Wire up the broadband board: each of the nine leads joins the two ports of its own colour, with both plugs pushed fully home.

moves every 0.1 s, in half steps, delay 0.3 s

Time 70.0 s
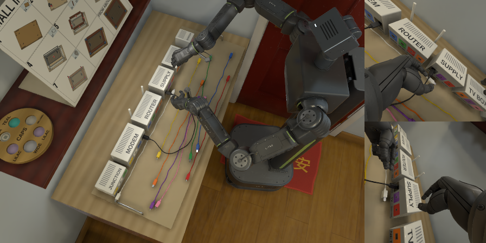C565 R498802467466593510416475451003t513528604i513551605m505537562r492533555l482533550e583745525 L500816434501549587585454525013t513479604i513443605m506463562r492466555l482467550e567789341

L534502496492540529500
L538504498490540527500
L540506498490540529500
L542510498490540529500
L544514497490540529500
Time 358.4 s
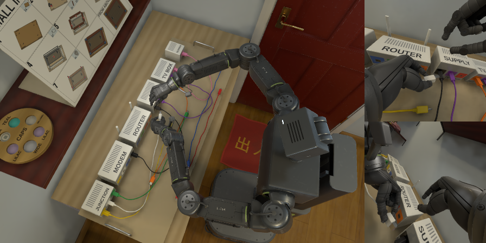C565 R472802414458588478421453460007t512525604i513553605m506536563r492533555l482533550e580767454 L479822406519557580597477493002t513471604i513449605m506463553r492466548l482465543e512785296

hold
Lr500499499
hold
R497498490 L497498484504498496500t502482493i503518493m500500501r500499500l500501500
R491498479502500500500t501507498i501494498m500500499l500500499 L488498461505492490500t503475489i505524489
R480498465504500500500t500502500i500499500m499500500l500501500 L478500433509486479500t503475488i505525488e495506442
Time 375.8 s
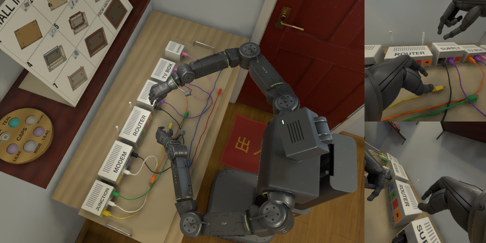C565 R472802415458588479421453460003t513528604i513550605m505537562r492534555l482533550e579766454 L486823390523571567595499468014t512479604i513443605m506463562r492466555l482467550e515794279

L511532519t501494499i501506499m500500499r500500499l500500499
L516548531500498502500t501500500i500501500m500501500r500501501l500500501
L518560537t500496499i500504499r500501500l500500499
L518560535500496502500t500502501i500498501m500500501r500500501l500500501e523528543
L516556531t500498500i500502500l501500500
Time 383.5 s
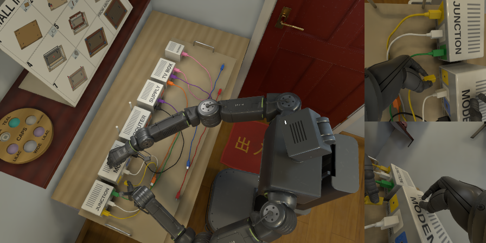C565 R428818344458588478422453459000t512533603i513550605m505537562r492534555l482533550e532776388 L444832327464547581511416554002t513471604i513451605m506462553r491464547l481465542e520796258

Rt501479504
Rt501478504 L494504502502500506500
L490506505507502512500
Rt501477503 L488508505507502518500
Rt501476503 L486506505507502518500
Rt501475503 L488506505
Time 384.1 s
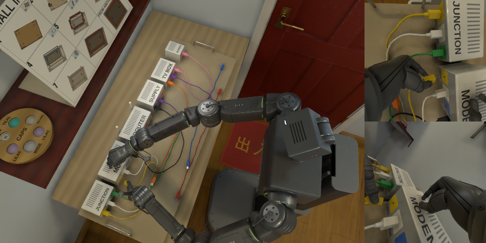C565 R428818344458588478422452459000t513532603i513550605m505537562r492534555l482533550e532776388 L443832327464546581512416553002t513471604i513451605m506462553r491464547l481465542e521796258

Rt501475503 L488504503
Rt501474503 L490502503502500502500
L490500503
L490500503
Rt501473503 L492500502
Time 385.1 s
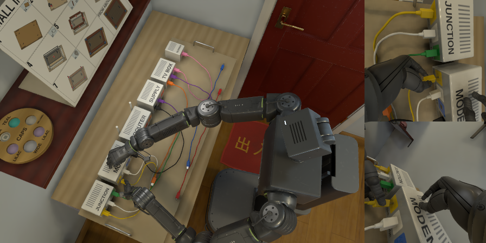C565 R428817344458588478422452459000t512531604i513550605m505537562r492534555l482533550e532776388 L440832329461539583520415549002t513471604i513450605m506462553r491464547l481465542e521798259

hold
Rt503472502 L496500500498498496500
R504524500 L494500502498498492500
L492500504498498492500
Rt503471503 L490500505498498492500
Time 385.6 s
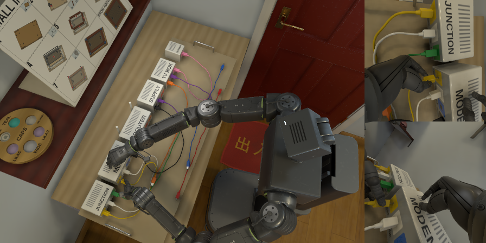C565 R428818344458588478422452459000t512530603i513550605m505537562r492534555l482533550e532776388 L440832329461539583520415549002t512471604i513450605m506462553r491464547l481465542e521798259

L488500507498496494500
R504524498 L488498509498496494500
Rt503470504 L489496513
L489496513498498496500t507476489
Rt504471504 L489498511
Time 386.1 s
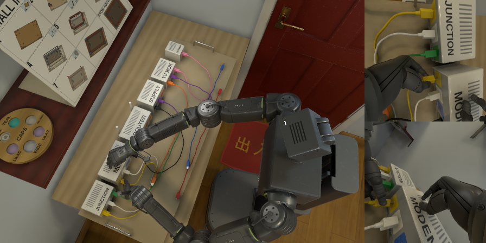C565 R428818344458588478422452459000t513531602i513550605m505537562r492534555l482533550e532776388 L439832329461543582515415551001t510470604i513450605m506462553r491464547l481465542e519796262

L487498511500498498500
L487500511
Rt505470502
hold
Rt506469502
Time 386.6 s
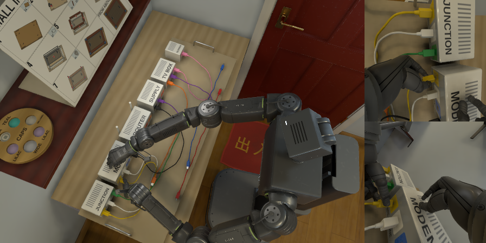C565 R428817344458588478422452459000t512531604i513550605m505537562r492534555l482533550e532776388 L438832330461545580512416553001t511470603i513450605m506462553r491464547l481465542e518795264

Rt506469502 Lt508477490
hold
L492502506t504488496i502514495
Rt507468502 L496504500t499500500i500501500
L498504498500500500500t500501500i500499500
Lt500502500i500499500
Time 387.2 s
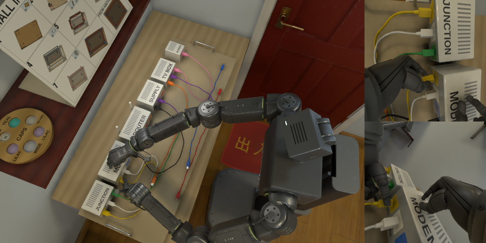C565 R428818344458588478422452459000t512531603i513550605m505537562r492534555l482533550e532776388 L438832330461545580511416553001t511470603i513449605m506462553r491464547l481465542e518795264

Rt506468503 L504504498500502500500t501502500i500499500
L512502493502504504500t501502500i500498500
Rt504468503 L521502489504506508500i500499500
Rt504469503 L525502486505506510500m500500501r500501501l500500501e520510459
L521502489504506508500t501501501m500500503r500500503l501502502
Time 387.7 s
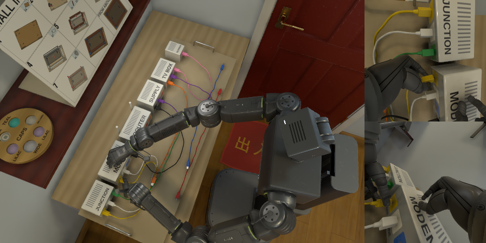C565 R427818345458588478422452459000t515531602i513550605m505537562r492534555l482533550e532776388 L438832330461544581512416552006t510473604i513446606m506462553r491464547l481465542e519796263

Rt504470503 L514502491t502502501m500500504r500501504l501501503
Rt504471504 Lm500502504l501502505
Rt504472504 Lm500501505r500503504
Lm500499503r500502503l500500503
Rt504472503 L498502500500500500500m500499503r500501503l500500501
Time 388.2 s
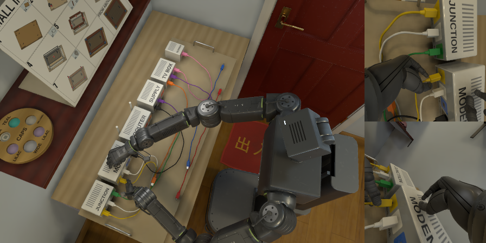C565 R427818345458588478422452459000t514531602i513550605m505537562r492534555l482533550e532776388 L442832328462541583518415550008t512475604i513446606m506463557r491465551l482467546e522797257

Ll500500501
Rt503473503 Lm499501502l501500501
Rt503473504 Lr500500501
Lm500500501
Rt503474504 Ll500500501
hold
Rt502474504
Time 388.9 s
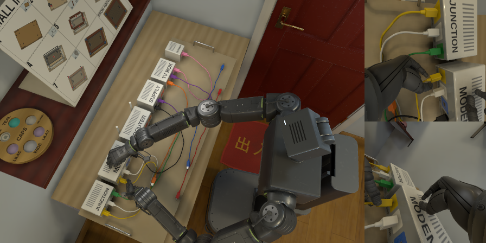C565 R428818345458588478422452459000t514532602i513550605m505537562r492534555l482533550e532776388 L443832328462541583518415550008t512475605i513446606m505463562r491467555l482467550e522797257

Rt502475504
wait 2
R504526496t502475504 L498502500t500495500i500506500
hold
R502528496t502476504 Lt500495500i501507500
R502528496t501476504 Lt500495500i501507500
Lt500495500i500503500
Lt500495500i500501499
Lt500496498i501508497
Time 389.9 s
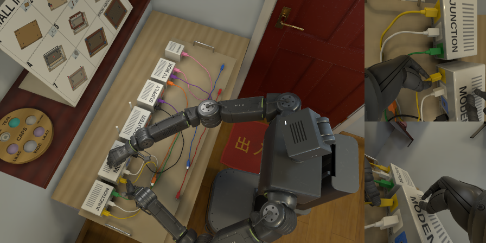C565 R428818345458588478422452459000t513532602i513550605m505537562r492534555l482533550e532776388 L443832329462541583518415550000t513470605i513452606m506463562r491467555l482467550e522797257

Lt501490495i503516494m500500498r500500498l500500498
L494502500t502482492i504523491m500500497l501500498
R502528496 L490498501r500500497
R502530496 L488496503m500500497l501500498
Rt501476504 L486496505r500500498
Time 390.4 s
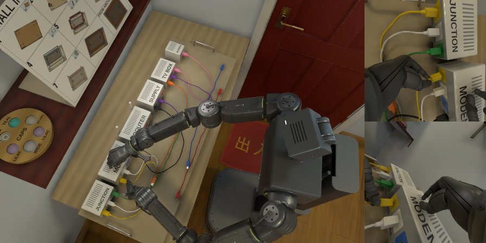C565 R428818345458588478422452459000t513532602i513550605m505537562r492534555l482533550e532776387 L443832329462541583518415550000t513468604i514454606m506463561r491467554l482467549e522797257

L484498505m500500497r500500498l500500498
R500532496 L482498507i504522490r500500498l500500498
R500534498t502476505 L480500507
L479500509m500500498r500500498l500499498
R500536498t503476505 L477500509
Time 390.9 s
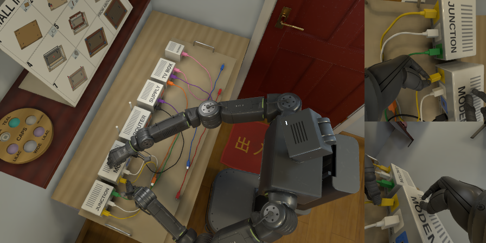C565 R428818344458588478422452459000t512533602i513550605m505537562r492534555l482533550e532777387 L442831328462541583518415550000t511467604i513453606m506463557r492467551l482467546e521797258

L477500511
Rt503474504 L477500511m500499498r500499498l500499499
R496536496t504473504
R496534496t504472505 L481502509
R496530496 L486504507
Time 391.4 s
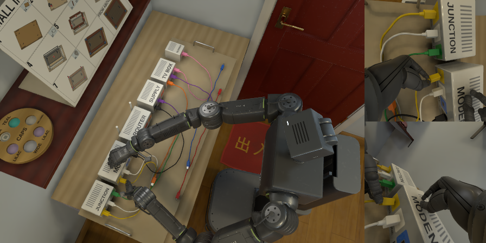C565 R429818344457588478422452459000t511535602i513550605m505537562r492534555l482533550e532777387 L442831328462542583517415550000t510467604i513453606m506463554r492467549l482466544e521797259

hold
R496532498t505471504 Lr500499499l500500499
hold
Rt504471504
L484502507
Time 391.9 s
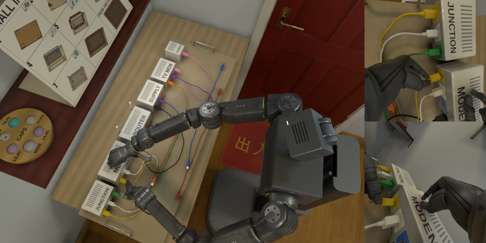C565 R428818344457588478422452459000t512534602i513550605m505537562r492534555l482533550e532777387 L442831328462541583518415550000t511467604i513453606m506462553r492466548l482465543e521797258

Lr500499500
R498534498 L482504507
R500540498 L478504505
R500542498t504472504 L474506506
R498542498 L472506508
R496542496t505470505 L473506510
hold
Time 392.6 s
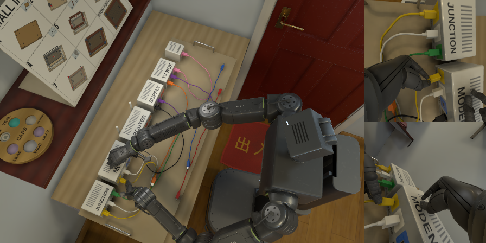C565 R428819344457588478422452459000t512535601i513550605m505537562r492534555l482533550e532777386 L442831328462541583518415550000t510467604i513453606m506462553r492464547l481465543e521797259

R496538494 L481506509
R496536494 L490506503
R496534494 L492508500
hold
hold
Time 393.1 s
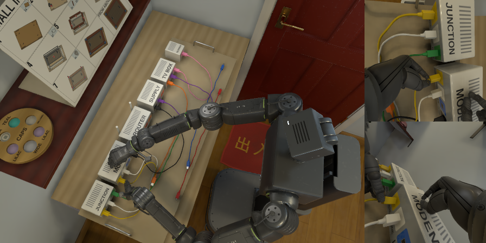C565 R428819345457588478422452459000t513536600i513550605m505537562r492534555l482533550e532777386 L441831328462541583518415550000t510467604i513453606m506462553r492464547l481465543e520797259

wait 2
R500538492 L488506503
R500540492t502470506 L486506505
L482504505
R498540492t502470506 L480504507
L478504507
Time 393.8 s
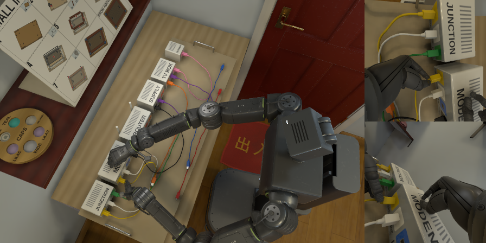C565 R428819345457588477422452459000t514536601i513550605m505537562r492534555l482533550e532777386 L441832328462541583518415550000t511467604i513454606m506462553r492464547l481465543e521797259

L479504509
Rt503469505 L479504509
Rt503468505 L480504507
R496538494 L486506505
R496536494 L494508500
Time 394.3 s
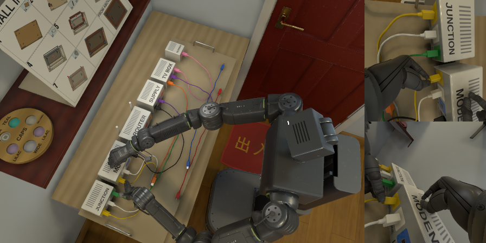C565 R429819345457588478422452459000t512536601i513550605m505537562r492534555l482533550e532778386 L441831328462541583518415550000t510467604i513453606m506462553r492464547l481465543e520797260

Rt504468506 L494508500
hold
hold
hold
R500522494 L496504500i504521491
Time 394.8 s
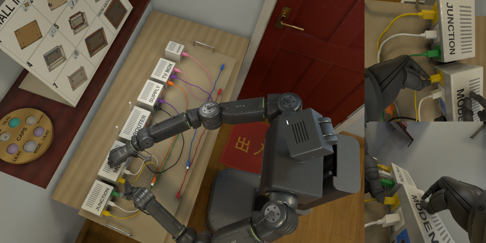C565 R428819345457588477422452459000t514535601i513550605m505537562r492534555l482533550e532777386 L441832328462541583518415550000t511467604i513454606m506462553r492464547l481465543e521797259

R500506494 L498502500t503489496i503514494m500501502r500500501l500500501
R504488494 Lt502502499i501500498m500500505r500501505l501501503
R510472493e496470542 L500498496t502510500i499490499m500502507l501502506
R516458495502500496500t503474503e494458542 L503482484t501510500i498488499m500501507r500502507l500501504
R524448499504500494500e492456541 L510466467500502502500t501509500i497487500
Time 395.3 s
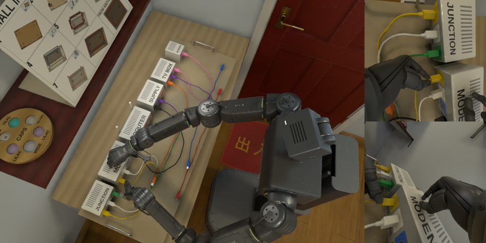C565 R428818344458588478422453459000t513530603i513550605m505537562r492534555l482533550e532776389 L441832328462541583518415550000t511469604i515454606m506463555r492465548l482466544e521797258

R528446498507500488500t500492500 L512460465498510508500i499495500l500500501
R532450498509500481500t498514499 L510464471495518514500t500501500i499500500l501500502
R537460508513500475500t497520498 L507470482493528520500
R542468528512500473500t498518498 L505474488491534525500
R547474547513500475500t499510498 L504474494492538529500
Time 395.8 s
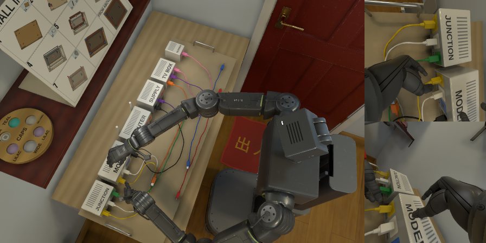C565 R431809343464591481419459458021t515509607i513550605m505537562r492534555l482533550e530767397 L442827323464540584523416550014t513480604i512442605m506464562r492467555l482467548e523796252

R550480563513500477500 L506474498490538529500
R550484573511500479500t500502500 L510472503490538531500e501484480
R549488577509500481500 L515472509490540531500
R547490579507500484500 L519474519492540529500
R545492582507500486500e526484561 L524476527492540529500
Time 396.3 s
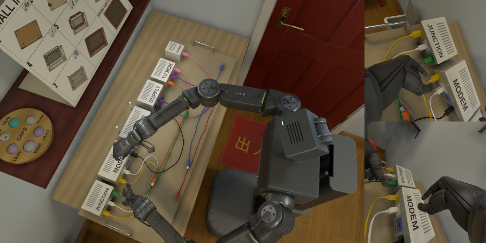C565 R440804353480597490414477455003t513527604i513550605m505537562r492534555l482533550e532760407 L443822322479541589551427545013t512479604i512443605m506464562r492467555l482467550e524793247

R545494582507500488500e530484560 L530476538490540529500
R545496582505500488500 L535476546490538529500
R547496581505500488500 L541476556490538529500
R545496582505500488500 L548478563492540529500
R545496580505500490500 L554480575492540529500
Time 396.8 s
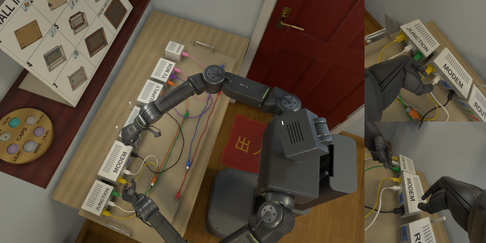C565 R449802369490599495412488455003t513528605i513550605m505537562r492534555l482533550e538757421 L448817327496544590576443532013t512479604i512443605m506464562r492467555l482467550e524791244

R545498580505500490500 L559480583492540529500
R543498576504500492500 L564482594492540529500e484504533
R540500570504500492500 L570486602492540529500e482504541
R534500560 L576492608492538529500
R531500552502500496500 L579498612492538529500
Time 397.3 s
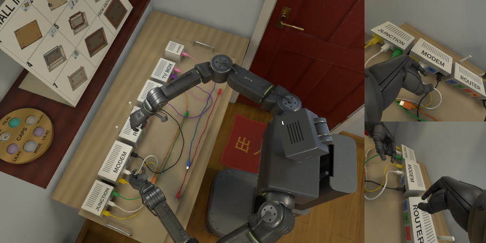C565 R458802386497600498411496454003t513528605i513550605m505537562r492534555l482533550e546756432 L459813343511551585592462511013t512479604i512443605m506464562r492467555l482467550e522792248

R525498543 L581502613492536527500
R520498533 L583508615491534525500
R513498519 L583512615491532525500
R509500510 L583516615493530522500e491516583
Re498494498 L583520613493530522500e493512587
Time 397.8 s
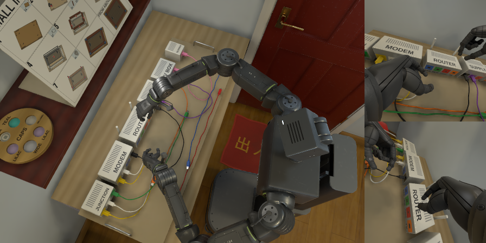C565 R464802396499600499411499454003t513528605i513550605m505537562r492534555l482533550e552756439 L475813366522560577597480487013t512479604i512443605m506464562r492467555l482467550e519795260

L583522613493528520500e497512590
L581524611495526518500e504512594
L579526610495524518500e508512596
L574524600497518514500e513512589
L567522588497512510500
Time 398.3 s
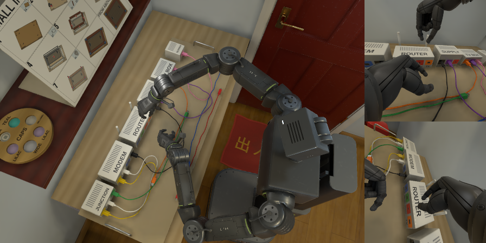C565 R465802398500600499411499454003t513528605i513550605m505537562r492534555l482533550e553755440 L492818390528567568594494467013t512479604i512443605m506464562r492467555l482467550e518799278

L554518569
L539514552
L524510529
L513504513
hold
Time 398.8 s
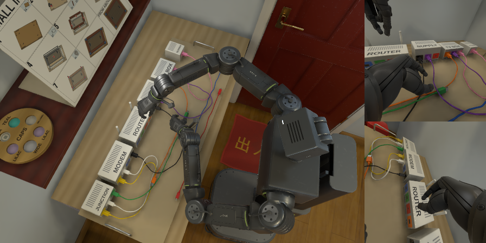C565 R465802398500600499411499454003t513528605i513550605m505537562r492534555l482533550e553755440 L505822407529571564591500459013t512479604i512443605m506464562r492467555l482467550e522801294

hold
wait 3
L504496496
hold
L504496496
hold
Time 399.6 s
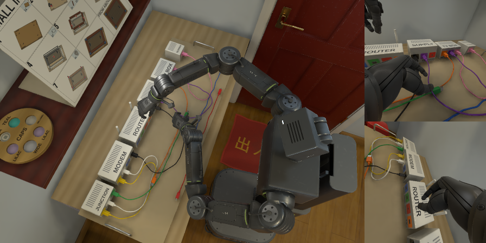C565 R465802398500600499411499454003t513528605i513550605m505537562r492534555l482533550e553755440 L506823409529571564591500459013t512479604i512443605m506464562r492467555l482467550e523802296

hold
L504524494t500501500i500499500
L505552490
L508576492502496500500
L508584498
L511570509500496500500e529524514
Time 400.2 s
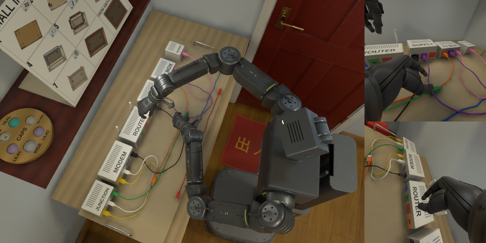C565 R465802398500600499411499454003t513528605i513550605m505537562r492534555l482533550e553755440 L507825409529571564591500459014t512479604i512442605m506464562r492467555l482467550e524803296

L513550519e521512525
L513526523500498500500e516504527
L513510523e512500527
L511500519e505496522
L511494517
